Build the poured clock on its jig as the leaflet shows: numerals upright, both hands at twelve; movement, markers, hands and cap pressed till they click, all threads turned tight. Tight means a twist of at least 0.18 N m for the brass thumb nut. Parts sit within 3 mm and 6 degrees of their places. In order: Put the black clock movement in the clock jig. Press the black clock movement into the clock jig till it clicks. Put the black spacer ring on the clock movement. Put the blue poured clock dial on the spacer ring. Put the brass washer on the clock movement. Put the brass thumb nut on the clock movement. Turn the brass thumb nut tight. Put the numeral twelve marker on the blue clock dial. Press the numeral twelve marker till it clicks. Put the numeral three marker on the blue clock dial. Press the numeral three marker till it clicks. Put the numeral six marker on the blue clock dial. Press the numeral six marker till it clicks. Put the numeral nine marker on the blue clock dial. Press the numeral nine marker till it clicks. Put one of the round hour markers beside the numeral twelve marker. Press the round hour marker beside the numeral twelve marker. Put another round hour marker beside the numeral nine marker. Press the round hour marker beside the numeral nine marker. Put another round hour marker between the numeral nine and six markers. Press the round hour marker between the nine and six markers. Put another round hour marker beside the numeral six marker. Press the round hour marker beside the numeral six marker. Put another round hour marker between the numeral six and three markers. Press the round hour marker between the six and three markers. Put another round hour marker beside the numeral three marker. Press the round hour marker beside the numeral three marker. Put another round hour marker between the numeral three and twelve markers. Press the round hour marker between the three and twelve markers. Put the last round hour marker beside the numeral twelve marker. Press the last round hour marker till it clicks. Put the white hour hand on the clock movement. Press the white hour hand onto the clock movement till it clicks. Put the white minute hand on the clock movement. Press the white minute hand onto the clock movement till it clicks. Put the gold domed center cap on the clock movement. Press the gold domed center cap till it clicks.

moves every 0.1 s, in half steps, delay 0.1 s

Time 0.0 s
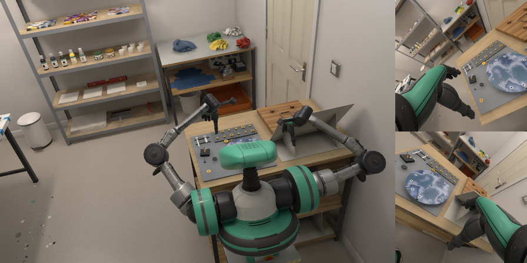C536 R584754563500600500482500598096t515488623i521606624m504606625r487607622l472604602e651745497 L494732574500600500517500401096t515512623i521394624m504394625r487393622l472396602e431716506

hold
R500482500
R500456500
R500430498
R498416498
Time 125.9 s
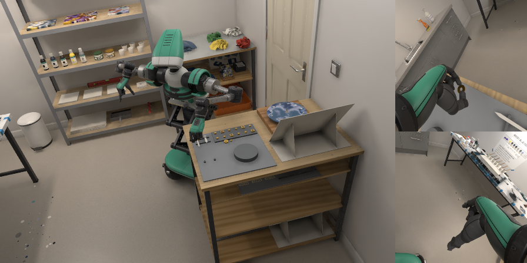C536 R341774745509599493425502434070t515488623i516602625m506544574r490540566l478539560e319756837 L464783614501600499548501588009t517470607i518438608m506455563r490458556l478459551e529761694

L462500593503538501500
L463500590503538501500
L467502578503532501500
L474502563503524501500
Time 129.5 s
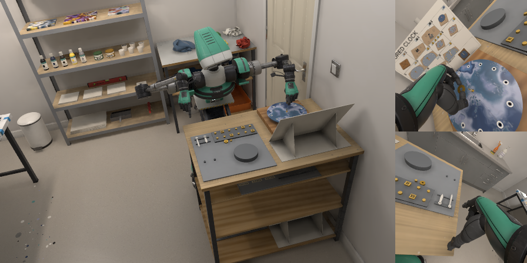C536 R457774678511599501495502400070t515488623i516602625m506544574r490540566l478539560e377756726 L612783685500600500505500600009t517470607i518438608m506455563r490458556l478459551e625759789

L498502499
L496516498
L494532495500502500500
L494534495
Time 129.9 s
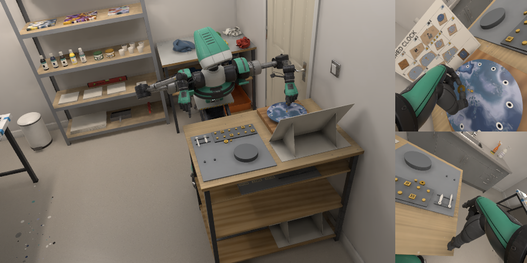C536 R457774678511599501495502400070t515488623i516602625m506544574r490540566l478539560e376756726 L611785685500600500505500600009t517470607i518438608m506455563r490458556l478459551e624759789

L493526497
L496514498
L498506499
hold
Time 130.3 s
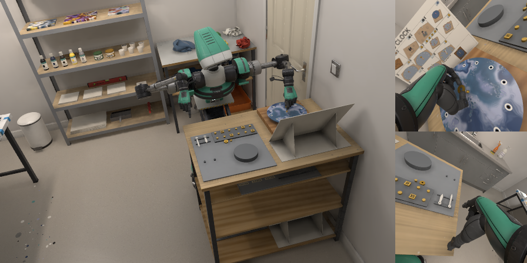C536 R457774678511599501494502400070t515488623i516602625m506544574r490540566l478539560e376756726 L610790684500600500506500600009t517470607i518438608m506455563r490458556l478459551e624759790

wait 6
L500502500
L499504502
L499508502
L499510502
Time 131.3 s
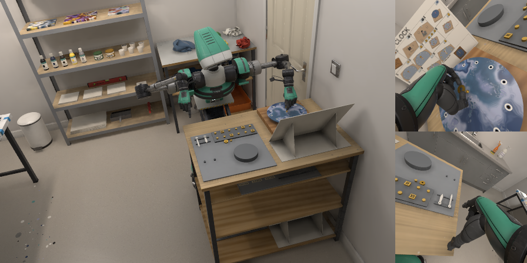C536 R457774678511599501494502400070t515488623i516602625m506544574r490540566l478539560e376756726 L610791684500600500506500600009t517470607i518438608m506455563r490458556l478459551e624759790

L500510500
L500510500
L500512500
L500512500
